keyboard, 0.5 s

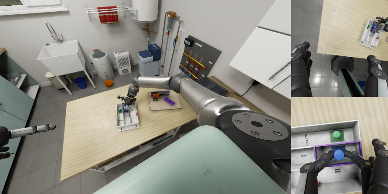R -178 727 493, -41 91 -3, -17 -4 98, 17, tips 0 -20 144, 23 79 145, 0 15 146, -23 79 145. L -412 359 111, -7 92 38, 88 -12 46, 126, tips 0 76 145, 23 -74 147, 0 -74 147, -23 -74 147. Base. Head -28 50. Camera 783, 0 77 64, 100 0 0

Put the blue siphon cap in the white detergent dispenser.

R> d1 f15 x15
